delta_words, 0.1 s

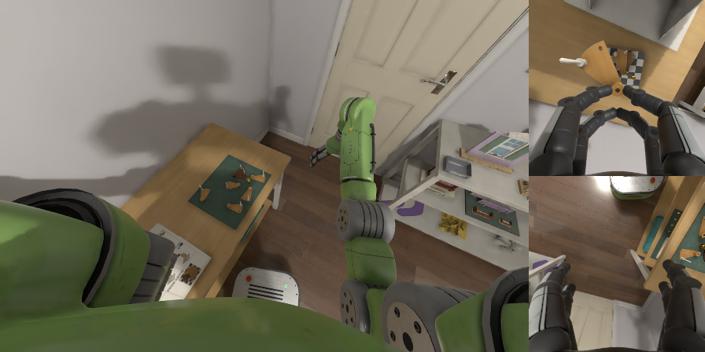R 267 590 429, 0 100 0, -99 0 17, 126, tips 18 -74 147, 18 74 147, -18 74 147, -18 -74 147. L -667 635 102, 12 99 -8, -19 -6 -98, 12, tips 18 14 145, 18 -13 145, -18 -5 142, -18 5 142. Base. Camera 866, 0 85 53, 100 0 0

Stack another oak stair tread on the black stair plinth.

R left 1 L right 2 down 2 near 9 ccw 1 close 12t500483493i500525488m500515492r500485492 B500500500
